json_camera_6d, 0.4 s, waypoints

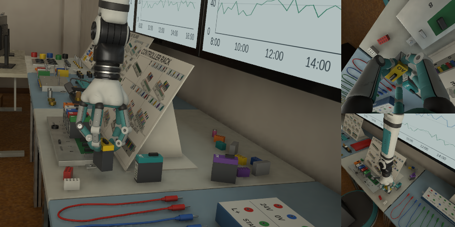R -157 70 931, -10 99 10, 97 7 24, 29, tips 0 -17 146, 23 -7 145, 12 17 146, -15 26 145, -25 -10 144. Base. Camera 1160, 9 -97 -24
{"arm": {"position": [-0.157, 0.070, 0.931], "rotation": [-0.232, -0.120, 0.965, 0.968, 0.069, 0.242], "gripper": 0.029, "thumb": [0.000, -0.017, 0.146], "index": [0.023, -0.007, 0.145], "middle": [0.012, 0.017, 0.146], "ring": [-0.015, 0.026, 0.145], "little": [-0.025, -0.010, 0.144]}, "base": [0.000, 0.000, 0.000]}

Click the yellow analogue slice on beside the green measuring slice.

{"arm": {"position": [-0.163, 0.078, 0.936], "rotation": [-0.267, -0.114, 0.957, 0.959, 0.064, 0.276], "gripper": 0.014, "thumb": [0.003, -0.003, 0.138], "index": [0.006, 0.001, 0.135], "middle": [0.008, -0.009, 0.131], "ring": [-0.017, 0.006, 0.138], "little": [-0.018, 0.006, 0.139]}, "base": [0.000, 0.000, 0.000]}
